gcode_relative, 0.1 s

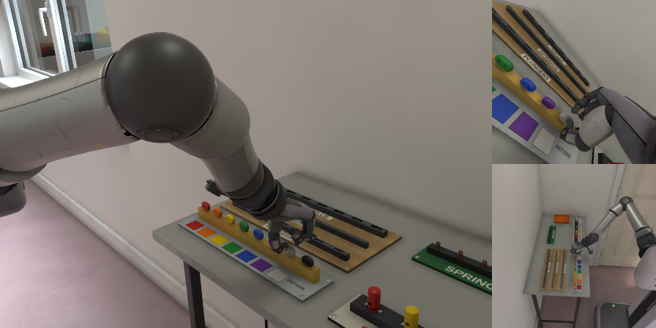R 472 -241 824, 5 0 -100, 100 -4 5, 6, tips 14 26 90, 15 53 92, 5 36 62, -8 34 55. Base. Camera 8 -771 1265, 54 75 -38, 80 -60 -5

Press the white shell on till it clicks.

G91 G1 X0.0 Y0.0 Z0.0 A0.0 B0.0 C0.0 S5.5
